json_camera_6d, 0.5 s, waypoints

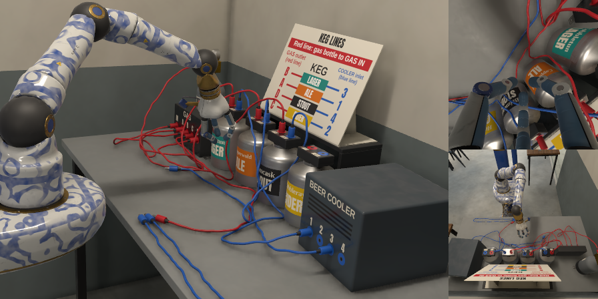R -15 -40 1729, 16 78 61, 70 -52 48, 23, tips 0 -20 147, 17 9 147, -16 10 147. Base. Camera 1478, 6 -94 -33
{"arm": {"position": [-0.015, -0.040, 1.729], "rotation": [-0.694, -0.355, 0.626, 0.703, -0.523, 0.483], "gripper": 0.023, "thumb": [0.000, -0.020, 0.147], "index": [0.017, 0.009, 0.147], "middle": [-0.016, 0.010, 0.147]}, "base": [0.000, 0.000, 0.000]}

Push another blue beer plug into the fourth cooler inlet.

{"arm": {"position": [-0.029, 0.014, 1.788], "rotation": [-0.349, -0.622, 0.701, 0.920, -0.084, 0.383], "gripper": 0.023, "thumb": [0.000, -0.020, 0.147], "index": [0.017, 0.009, 0.147], "middle": [-0.017, 0.010, 0.147]}, "base": [0.000, 0.000, 0.000]}
